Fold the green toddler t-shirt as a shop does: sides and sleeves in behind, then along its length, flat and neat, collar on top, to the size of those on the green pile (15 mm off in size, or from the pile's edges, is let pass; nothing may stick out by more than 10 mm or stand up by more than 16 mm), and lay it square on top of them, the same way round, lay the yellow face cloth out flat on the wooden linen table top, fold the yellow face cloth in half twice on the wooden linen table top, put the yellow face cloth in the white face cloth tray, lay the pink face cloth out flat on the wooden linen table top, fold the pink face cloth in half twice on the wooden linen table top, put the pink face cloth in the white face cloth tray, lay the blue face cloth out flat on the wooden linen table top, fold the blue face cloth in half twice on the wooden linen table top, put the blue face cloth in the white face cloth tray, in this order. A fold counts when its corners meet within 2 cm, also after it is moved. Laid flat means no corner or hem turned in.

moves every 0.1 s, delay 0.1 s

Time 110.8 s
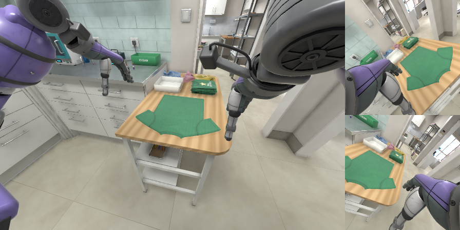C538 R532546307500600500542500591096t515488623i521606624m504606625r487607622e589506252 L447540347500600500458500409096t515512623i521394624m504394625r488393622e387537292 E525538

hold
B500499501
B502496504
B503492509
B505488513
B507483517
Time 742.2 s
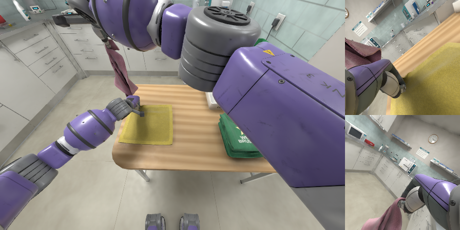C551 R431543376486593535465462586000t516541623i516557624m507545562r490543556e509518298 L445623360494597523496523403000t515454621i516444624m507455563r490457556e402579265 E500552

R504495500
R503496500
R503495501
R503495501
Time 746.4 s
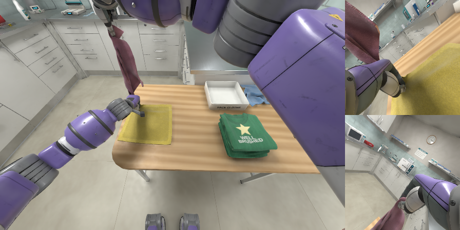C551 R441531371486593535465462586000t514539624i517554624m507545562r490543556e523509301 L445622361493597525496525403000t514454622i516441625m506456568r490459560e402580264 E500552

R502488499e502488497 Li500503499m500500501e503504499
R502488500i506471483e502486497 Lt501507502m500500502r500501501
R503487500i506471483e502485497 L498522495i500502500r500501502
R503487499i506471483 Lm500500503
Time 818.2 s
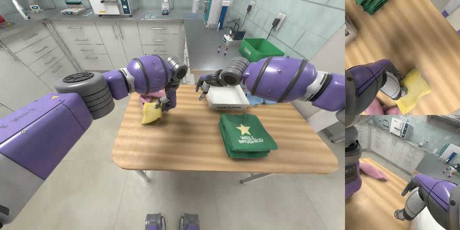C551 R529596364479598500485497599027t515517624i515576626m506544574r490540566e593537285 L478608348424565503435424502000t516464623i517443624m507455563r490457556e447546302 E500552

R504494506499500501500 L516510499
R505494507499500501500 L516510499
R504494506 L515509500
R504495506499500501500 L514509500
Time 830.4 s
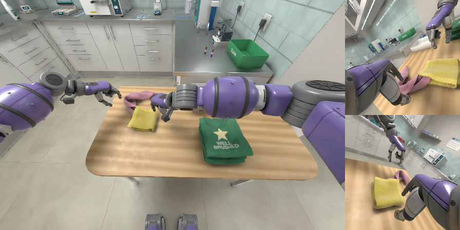C551 R476603334486599509431484571028t515517624i515576626m506544574r490540566e574546295 L421601355523597512431525432028t515483625i515424626m506457574r490460566e383556263 E500552

R480513488503493501500 L494497498497496502500
R486514492503493501500 L494498498497496502500
R492514496502494501500 L495498498498496502500
R496515498501496501500 L496498498498497501500
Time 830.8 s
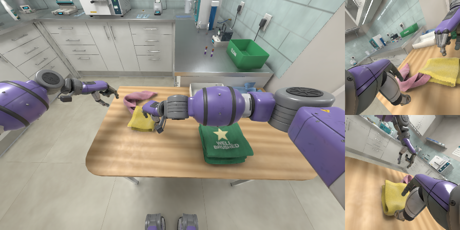C551 R469608329484598512424480562028t515517624i515576626m506544574r490540566e568551296 L418600354520598509435520427028t515483625i515424626m506457574r490460566e381554261 E500552

R499517499 L496498499498497501500
R500517499 L496499499
R501511500 L498499499499499501500
R500504500501500500500
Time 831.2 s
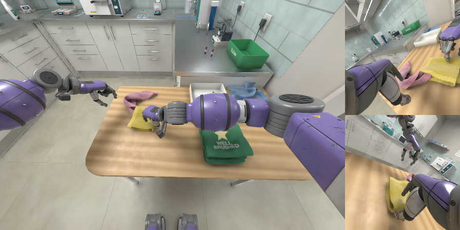C551 R468615329483598512423479560028t515517624i515576626m506544574r490540566e567555295 L416599354518598508437518425028t515483625i515424626m506457574r490460566e380552261 E500552

hold
R500500500
hold
R500503500
R500506500
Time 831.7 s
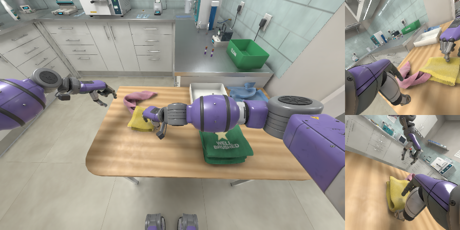C551 R468615329483598513423479560028t515517624i515576626m506544574r490540566e567556294 L416599353518598508437517424028t515483625i515424626m506457574r490460566e380552261 E500552

R499508500
R499508501
R499508501
R500508500500500499500
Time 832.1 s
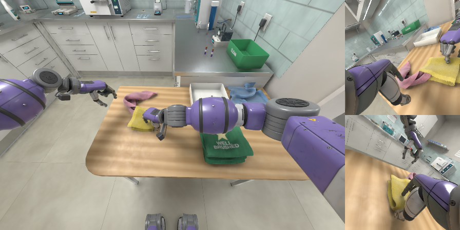C551 R468618329483598513423479560028t515517624i515576626m506544574r490540566e567558294 L416599353518598508437517424028t515483625i515424626m506457574r490460566e380552261 E500552

Re498498502
R500502500
Ri499501499
hold
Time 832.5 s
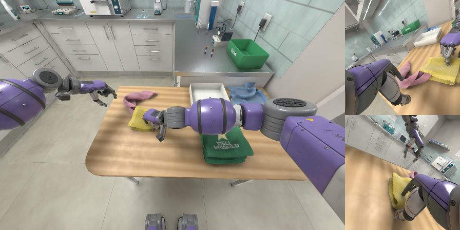C551 R468620329484598513423479560028t515517624i515577626m506544574r490540566e566558294 L416599353518598508437517424028t515483625i515424626m506457574r490460566e380552261 E500552

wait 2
R500501500
Ri500500501
R500502500
Ri501499501
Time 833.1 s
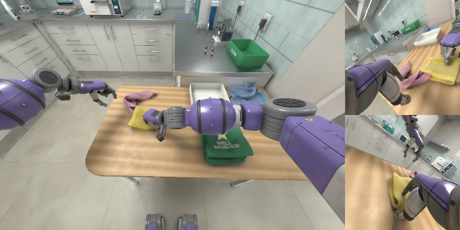C551 R468620329484598513423479560029t515517624i515578626m506544574r490540566e566558294 L416599353518598508437517424028t515483625i515424626m506457574r490460566e380552261 E500552

R499502501
R499502501i500498500
R499502500500500501500t500505500i500494499m500500499r500500499
R500502500501500502500t501510499i501490498m500500497r500500497
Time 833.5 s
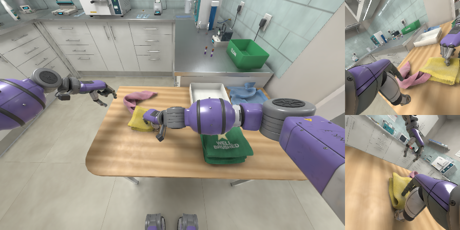C551 R467620329484598513423479560028t515517624i515576626m506543574r490540566e565558294 L416599353518598508437517424028t515483625i515424626m506457574r490460566e380552261 E500552

R500502500501500502500t501516497i501484497m500500497
R500501501501500502500t501519496i502482496m500500497r500500497
R499501501501500502500t501515496i502485496m500500497r500500497
R499501500502500502500t500508499i501491498m500500497
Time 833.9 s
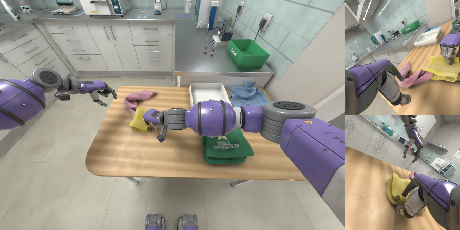C551 R467620329481597514423476560002t516535621i517561623m506543570r490540562e566560293 L416599353518598508437517424028t515483625i515424626m506457574r490460566e380552261 E500552

R499501500t500501501i500496500m500500497r500501497
R499501500501500501500t500500501i500497500m500500497r500501497
R499502501501500502500i500498500m500500497
R499502501502500502500t500501500i500499500r500500498
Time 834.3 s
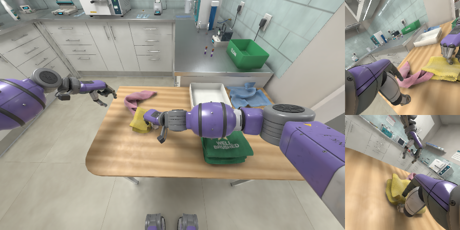C551 R467620330479596516424474559003t516534623i516560623m506543566r490541558e567561292 L416599353518598508437517424028t515483625i515424626m506457574r490460566e380552261 E500552

R500501500502500502500t500499501i500501501m500500501r500500501
R499501500t500496502i499504502m500500509r500499508
R499501501501500502500t500501500i499501500m500500508
R499502501501500502500t500508498i500494498m500501503r500500503
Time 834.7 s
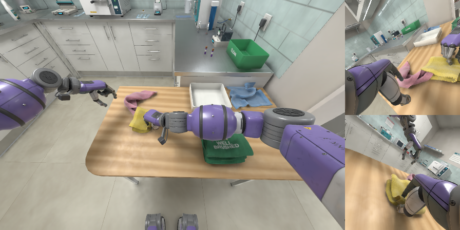C551 R466620330477596518425470559006t515531624i516562625m506543571r490540562e567563291 L416599353518598508437517424028t515483625i515424626m506457574r490460566e380552261 E500552

R500502501501500502500t502516495i502488496m500500497r500500497
R500501501502500502500t502517495i503485495r500500497
R500501501m500500497r500500497
R499501501501500501500i502485495m500500497r500500497
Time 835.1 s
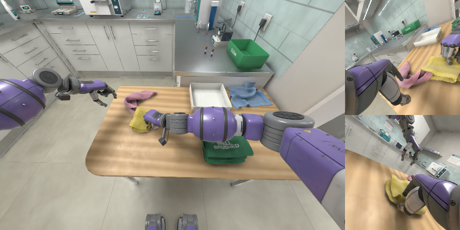C551 R466621330474594520425467558000t516537623i517560624m506543570r490540562e568565289 L416599353518598508437517424028t515483625i515424626m506457574r490460566e380552261 E500552

R499501501501500502500t501514495m500500497
R499502501502500502500m500500497r500501497
R499502501502500502500i502484494m500500497
R499501501t501515494r500501498
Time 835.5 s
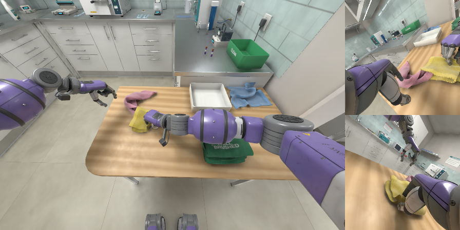C551 R466621330471593522426464557000t516537623i516559624m506543566r490541558e568567288 L416599353518598508437517424028t515483625i515424626m506457574r490460566e380552261 E500552

R499501501501500502500m500501498r500501498
Rr500501499
R500501500501500501500m500501499r500502499
Ri503484494m500501499
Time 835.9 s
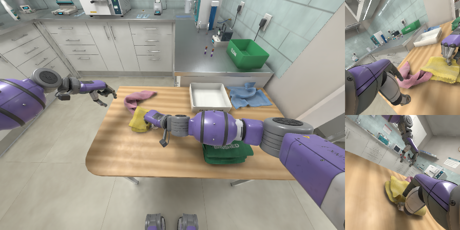C551 R465621331469592523427462556000t515538623i516559624m507544564r490542556e569569287 L416599353518598508437517424028t515483625i515424626m506457574r490460566e380552261 E500552

R499502501
R499501501
hold
hold
hold
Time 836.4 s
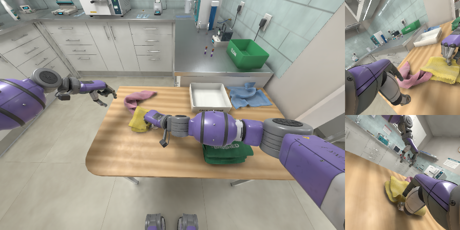C551 R465621331469592524427461556000t516538623i516559624m507545563r490543556e569569286 L416599353518598508437517424028t515483625i515424626m506457574r490460566e380552261 E500552

R500495501
R500489501499500499500
R499485502
R500483502499500498500
R500481503499500498500
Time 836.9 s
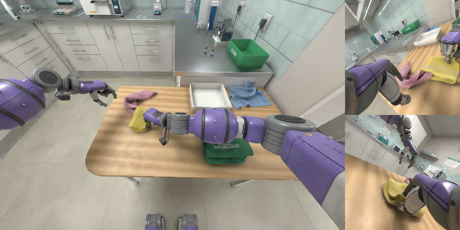C551 R465617331470592523427462557000t516538623i516559624m507545563r490543556e569566288 L416599353518598508437517424028t515483625i515424626m506457574r490460566e380552261 E500552

R501479504499500498500
R501479504498500498500
R501478505498501498500
R501476507498501498500
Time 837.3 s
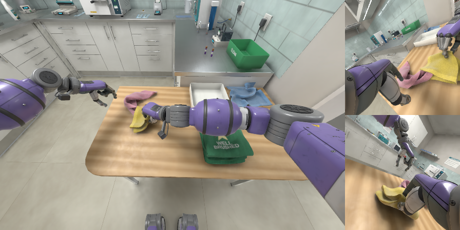C551 R466609332472594522426465557000t516538623i516559624m507545563r490543556e570560292 L416599353518598508437517424028t515483625i515424626m506457574r490460566e380552261 E500552

R502475508e500475510
R503474510499500498500
R504473512498501498500
R505472514498501498500
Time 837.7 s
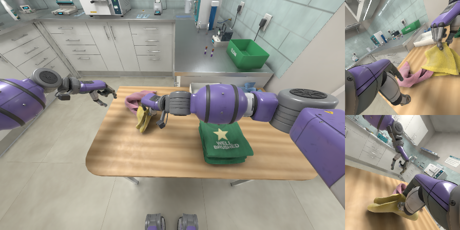C551 R467599336475595520426468559000t516538623i516559624m507545563r490543556e570550296 L416599353518598508437517424028t515483625i515424626m506457574r490460566e380552261 E500552

R506471516498501498500
R508472518498501498500
R508473519498501498500
R509474519498501498500
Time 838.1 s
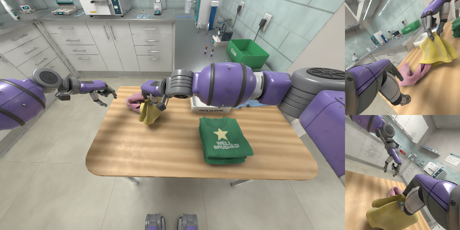C551 R469588342478596518426472561000t516538623i516559624m507545563r490543556e570539298 L416599353518598508437517424028t515483625i515424626m506457574r490460566e380552261 E500552

R509476519499501497500
R510479519499501498500e499477502
R512482519499501499500
R516483520499501499500
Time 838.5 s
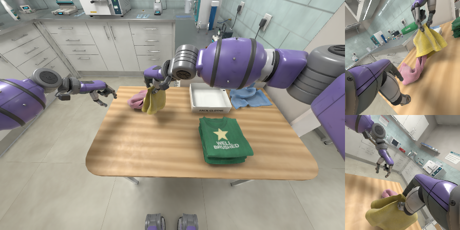C551 R474577350481597516426476563000t516538623i516559624m507545563r490543556e570527299 L416599353518598508437517424028t515483625i515424626m506457574r490460566e380552261 E500552

R519484521
R523484521500501499500
R526485521
R528486520499501499500
